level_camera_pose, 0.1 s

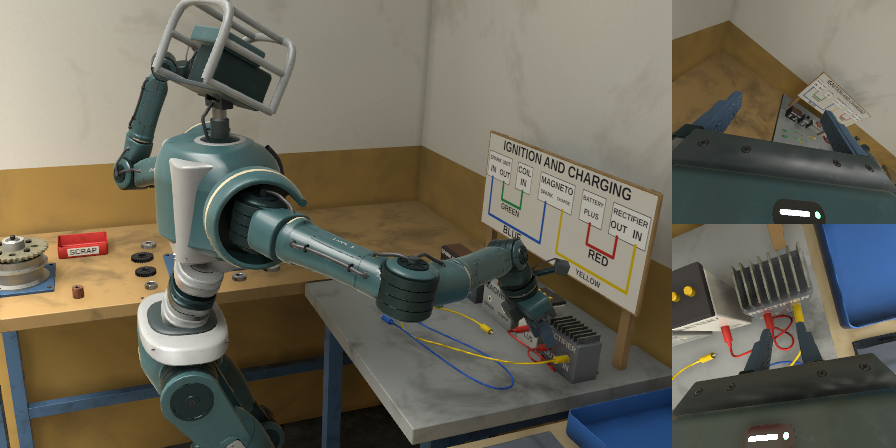R 426 643 1170, 48 86 15, 28 0 -96, 34. L -229 269 1758, 92 29 28, 38 -41 -83, 110. Base. Camera 732, 1 34 94, 100 -3 0
R606661543548586515528500404034 L443567690592529528538459417110 B500500500

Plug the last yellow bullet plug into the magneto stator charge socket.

R599657552552585507513500401034
